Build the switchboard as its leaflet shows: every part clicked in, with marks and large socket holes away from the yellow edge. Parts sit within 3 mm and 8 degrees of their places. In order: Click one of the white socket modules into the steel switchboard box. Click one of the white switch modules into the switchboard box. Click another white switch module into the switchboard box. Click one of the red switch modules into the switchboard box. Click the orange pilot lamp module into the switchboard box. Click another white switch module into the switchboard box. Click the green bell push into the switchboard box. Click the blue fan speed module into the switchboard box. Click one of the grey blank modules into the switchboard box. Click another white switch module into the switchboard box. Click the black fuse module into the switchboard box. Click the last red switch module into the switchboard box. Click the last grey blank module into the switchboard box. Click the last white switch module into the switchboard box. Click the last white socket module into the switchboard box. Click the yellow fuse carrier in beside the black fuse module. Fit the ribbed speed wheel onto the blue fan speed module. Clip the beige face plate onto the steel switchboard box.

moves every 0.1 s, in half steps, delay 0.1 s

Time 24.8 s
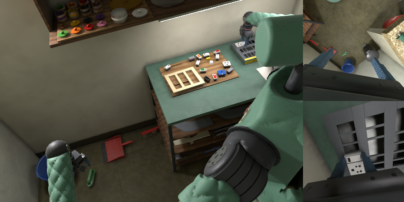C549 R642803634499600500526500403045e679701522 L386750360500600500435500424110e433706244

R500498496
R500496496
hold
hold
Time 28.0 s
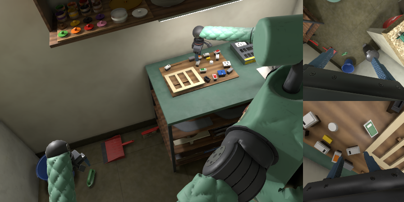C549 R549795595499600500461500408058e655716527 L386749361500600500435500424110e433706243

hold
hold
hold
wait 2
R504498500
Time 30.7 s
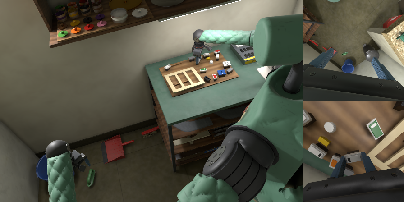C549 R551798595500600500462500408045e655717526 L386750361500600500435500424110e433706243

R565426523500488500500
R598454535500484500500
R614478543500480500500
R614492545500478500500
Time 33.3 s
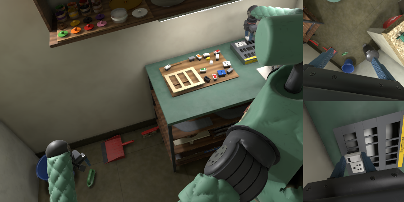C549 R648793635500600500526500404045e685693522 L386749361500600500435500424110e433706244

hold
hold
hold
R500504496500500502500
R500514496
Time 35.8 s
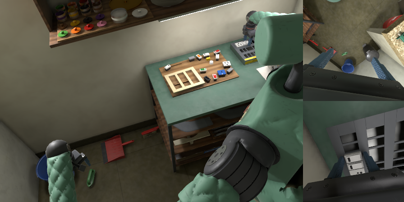C549 R648803635499600500526500404062e681699522 L386749361500600500435500424110e433706244

R498462492
R481448473
R458442450500502500500
R438458427500506500500
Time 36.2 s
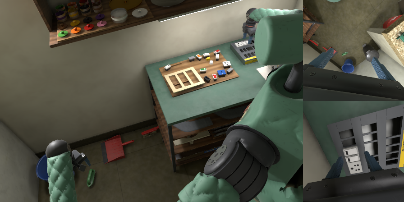C549 R642792628500600500525500403062e688689521 L386749361500600500435500424110e433706244

R424476413500506500500
R418488408500506502500
R416494408500506502500
R418498408498508500500
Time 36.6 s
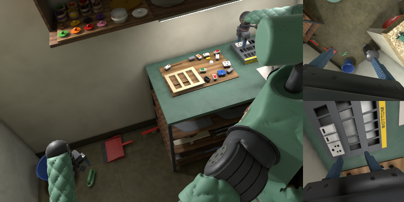C549 R626791611500600501521501402062e694678519 L386749361500600500435500424110e433706244

R420498410498508500500
R420498408498506502500
R420496408498506502500
R422496410500508500500
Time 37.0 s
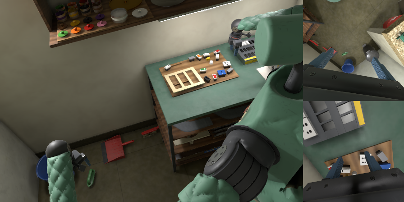C549 R606791589500600500515500401062e695676519 L386749361500600500435500424110e433706244

R418496408500508500500
R417496406498508500500
R418498410498506502500
R422498412500506502500e476544507
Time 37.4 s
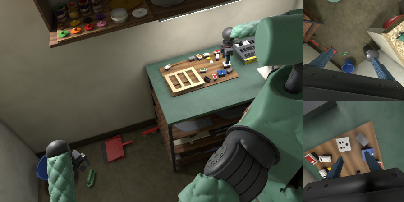C549 R588791569499600500509500400062e693682519 L386749361500600500435500424110e433706244

R424500413500506500500
R434504427500504500500
R449514440
R470518465500502500500
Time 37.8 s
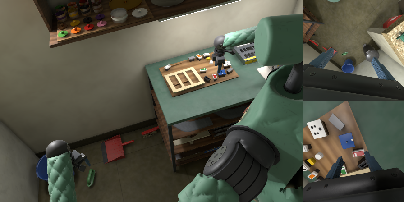C549 R576793555500600501506501400062e688690520 L386750361500600500435500424110e433706244

R489520484
R500510496
hold
hold
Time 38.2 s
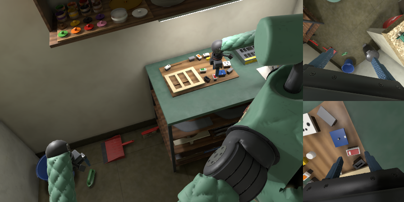C549 R574796553500600500506500400062e687694520 L386749361500600500435500424110e433706244

hold
hold
R502498500
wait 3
R502518498
R500538498
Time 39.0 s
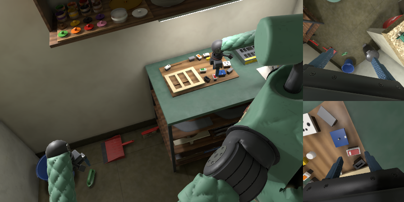C549 R574796554500600501506501400062e687695520 L386749361500600500435500424110e433706244

R500542498500502500500
R500534500
R502524498
R502510498500500500460
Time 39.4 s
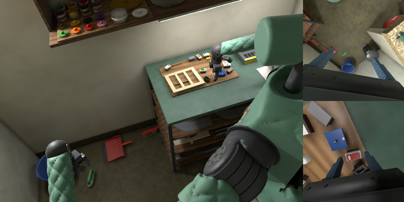C549 R574806554500600500505500400062e685700519 L386750361500600500435500424110e433706244

R502500498500500500460
R502498496500500500460
R502498498500500502460
R500494498500500502490
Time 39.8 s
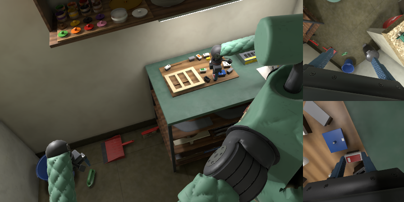C549 R574806554500600500505500400045e685700519 L386749361500600500435500424110e433706244

R502482498500500500490
R502462500500500500490
R510434508500498500500
R523414519
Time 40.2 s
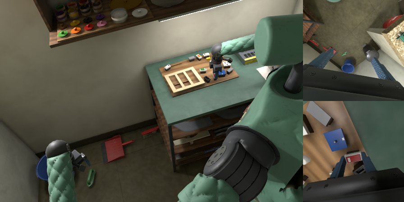C549 R574801554499600500505500400045e687695519 L386749361500600500435500424110e433706244

R546426544500496500500
R569454567500496500500
R582476580500496500500
R584490584500494500500
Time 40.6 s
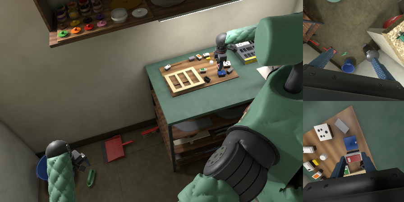C549 R586788566499600500508500400045e693679519 L386749361500600500435500424110e433706244

R582498582500492500500
R584496586502494500500
R584496584502494500500
R584496582502492500500
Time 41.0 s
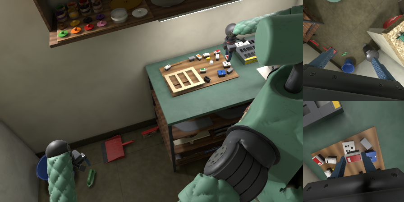C549 R604788585499600500513500401045e695673518 L386749361500600500435500424110e433706244

R584496580502492500500
R586496582500494498500
R584496582500494498500
R584496584502494500500
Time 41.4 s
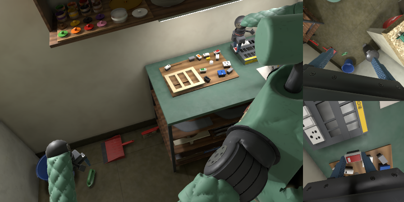C549 R625788606499600499519499402045e695674518 L386749361500600500435500424110e433706244

R584498580502494500500
R584496580502494500500
R580498578502494498500
R580502576502494498500e461564516
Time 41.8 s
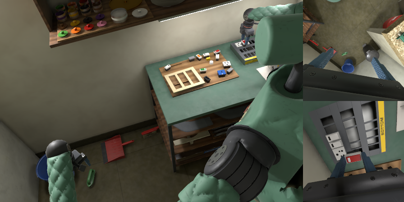C549 R643788625499600499524500403045e692681519 L386749361500600500435500424110e433706244

R567508567e455564516
R550514550502496498500e451560518
R529518525e461548512
R508518506
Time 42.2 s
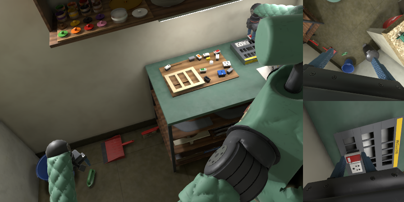C549 R655792637499600499527500404045e685691522 L386749361500600500435500424110e433706244

R500510496
hold
hold
hold
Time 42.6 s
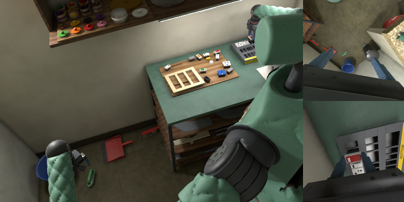C549 R655793637500600500527500404045e684693522 L386749361500600500435500424110e433706244

hold
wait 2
R500494496
hold
hold
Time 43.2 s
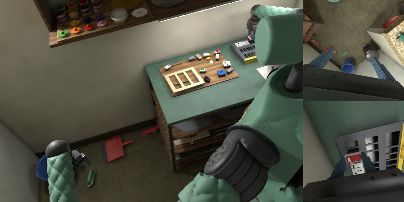C549 R654793637500600500527500404045e684693522 L386749361500600500435500424110e433706244

hold
R500504496
R498514496
R498518496
R500518496
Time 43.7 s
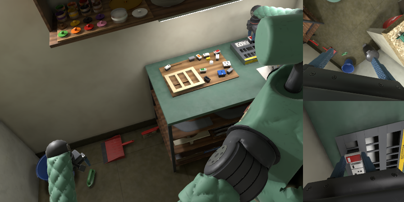C549 R654796637500600500527500404045e683695522 L386749361500600500435500424110e433706244

R500520496
R500522496
R500528496500500502500
R500530494
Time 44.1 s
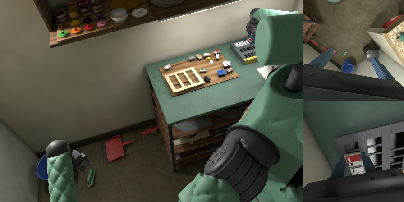C549 R654801637499600500526500404045e681699522 L386749361500600500435500424110e433706244

R500528494
R500524496
R500510496
R500498496
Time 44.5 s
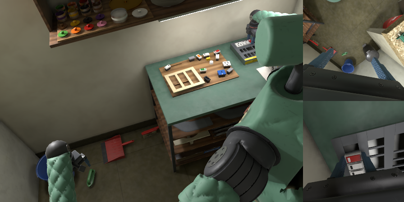C549 R654803637499600500526501404045e679700522 L386750361500600500435500424110e433706244

R500496496
hold
hold
hold
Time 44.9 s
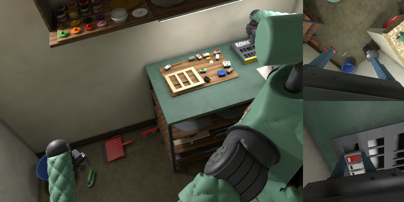C549 R654803637499600500526500404045e680699522 L386749361500600500435500424110e433706244

R500496496500500500510
hold
hold
hold
